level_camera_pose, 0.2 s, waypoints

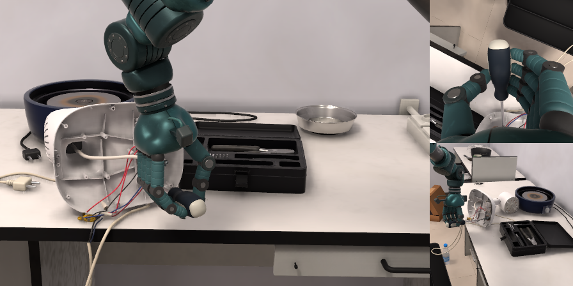R -40 418 948, 27 96 -4, -88 23 -42, 24, tips 0 -23 145, 35 18 146, 12 19 146, -12 18 146, -35 16 146. Camera 510, 1 33 94, 100 -2 0
R490605487527596496412523458024t500500500i500500500m500500500r500500500l500500500

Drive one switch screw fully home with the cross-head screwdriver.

R490605487535594500415532458009t500527489i500488496m500485494r500490497l500491497
